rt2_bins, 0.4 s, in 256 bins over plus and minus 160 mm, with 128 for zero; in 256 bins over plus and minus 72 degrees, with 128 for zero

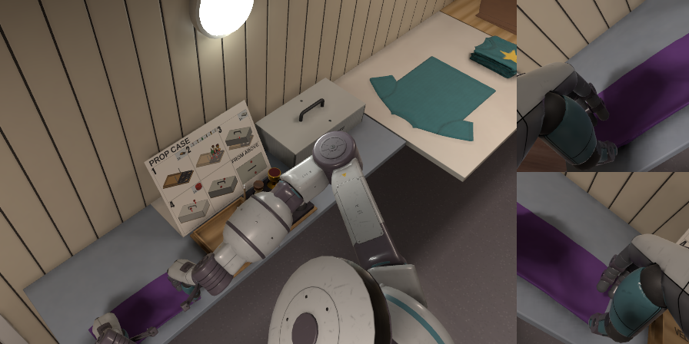R 623 -30 868, -2 0 -100, 100 5 -2, 36, tips 22 30 153, 30 86 154, 6 86 154. L 629 206 867, -1 0 -100, -100 8 1, 36, tips 21 -30 153, 30 -86 155, 6 -86 154. Base. Camera -5 272 2230, 46 -44 -77, -68 -73 0

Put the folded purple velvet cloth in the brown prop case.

0 137 129 164 128 128 149 127 128 121 128 128 134 128 128 135 128 143 138 159 128 128 83 127 128 134 128 128 122 128 128 122 128 128 128 128
